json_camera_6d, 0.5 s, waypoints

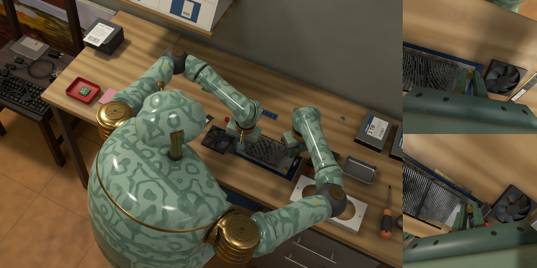R 326 67 1627, -2 55 83, 95 -24 18, 15. L 139 44 1637, -3 56 83, -91 -36 21, 15. Base. Camera 1419, 2 -56 -83
{"right": {"position": [0.326, 0.067, 1.627], "rotation": [-0.302, -0.798, 0.522, 0.953, -0.241, 0.184], "gripper": 0.015}, "left": {"position": [0.139, 0.044, 1.637], "rotation": [-0.416, 0.748, -0.517, -0.909, -0.363, 0.206], "gripper": 0.015}, "base": [0.000, 0.000, 0.000]}

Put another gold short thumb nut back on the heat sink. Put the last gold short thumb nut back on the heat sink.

{"right": {"position": [0.325, 0.067, 1.627], "rotation": [0.764, -0.528, 0.371, 0.645, 0.646, -0.409], "gripper": 0.009}, "left": {"position": [0.141, 0.044, 1.633], "rotation": [-0.999, -0.052, 0.003, 0.044, -0.826, 0.561], "gripper": 0.009}, "base": [0.000, 0.000, 0.000]}
